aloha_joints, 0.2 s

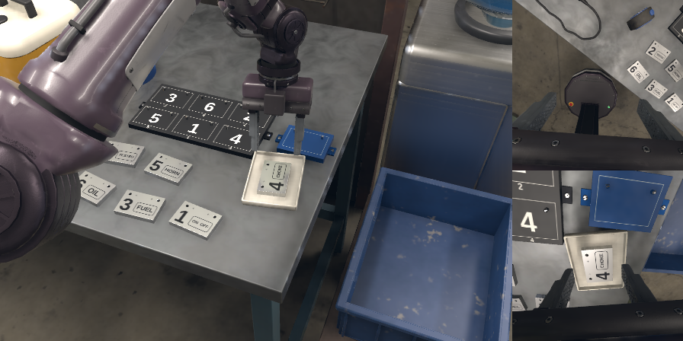R joints -44 136 -8 86 -42 47 -44, 399 -521 915, -24 9 -97, -36 -93 0, 63. L joints 158 -4 -135 96 -29 63 -163, 443 -31 1162, 0 0 -100, 0 -100 0, 110. Torso joints 728. Camera -236 -388 1536, 68 -10 -73, -19 -98 -4
[2.763, -0.066, -2.362, 1.667, -0.502, 1.103, -2.840, 1.00, -0.761, 2.378, -0.145, 1.493, -0.730, 0.818, -0.766, 0.58, 0.728]

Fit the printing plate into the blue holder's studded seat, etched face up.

[2.763, -0.067, -2.362, 1.667, -0.502, 1.103, -2.839, 1.00, -0.796, 2.352, -0.128, 1.489, -0.708, 0.785, -0.750, 0.58, 0.728]
